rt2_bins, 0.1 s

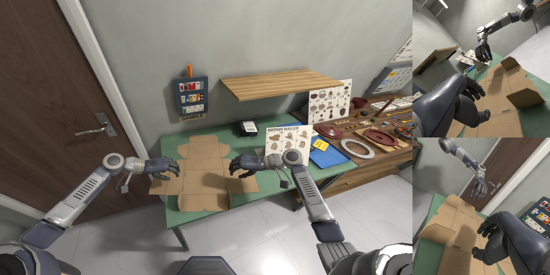R 465 -141 110, 8 42 -91, 18 89 42, 30, tips 15 24 124, 21 70 125, 4 69 125, -12 70 122, -28 72 109. L 456 155 109, 11 -41 -91, -24 87 -42, 30, tips 15 -24 124, 21 -69 125, 4 -70 125, -12 -70 122, -28 -72 109. Base. Head 0 43. Camera 116 0 668, 73 0 -68, 0 -100 0

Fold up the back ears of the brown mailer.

0 145 125 123 128 127 125 173 128 128 128 128 128 128 128 128 128 128 128 128 128 128 128 145 131 123 128 129 131 174 128 128 128 128 128 128 128 128 128 128 128 128 128 128 128 128 128 128 128 128
